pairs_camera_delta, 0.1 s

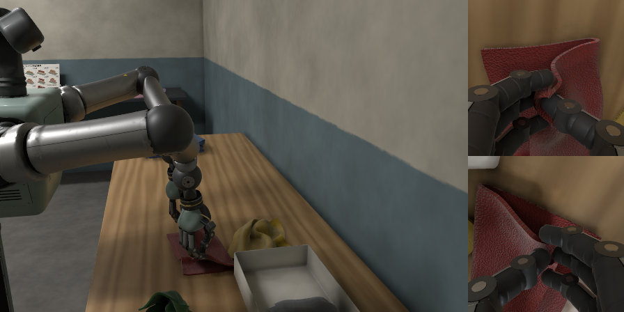R -94 267 1226, 12 92 38, -75 33 -57, 1, tips 0 -5 143, 23 4 145, 0 13 148, -23 1 144. L -154 206 1413, 15 94 32, 97 -20 14, 2, tips 0 6 143, 23 -3 144, 0 -14 148, -23 -2 144. Base. Camera 674, 0 -96 -29

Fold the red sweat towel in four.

R: position x=-13 y=+15 z=+2 rotation rx=+1.3 ry=-0.6 rz=-1.7 grip=-1 thumb thumb_x=+0 thumb_y=+10 thumb_z=-5 index index_x=+0 index_y=-2 index_z=-1 middle middle_x=+0 middle_y=-13 middle_z=-5 ring ring_x=+0 ring_y=+1 ring_z=+0 | L: position x=-15 y=+16 z=+3 rotation rx=+0.3 ry=+0.7 rz=-2.2 grip=-2 thumb thumb_x=+0 thumb_y=-10 thumb_z=-5 index index_x=+0 index_y=+2 index_z=-1 middle middle_x=+0 middle_y=+14 middle_z=-5 ring ring_x=+0 ring_y=+2 ring_z=-1
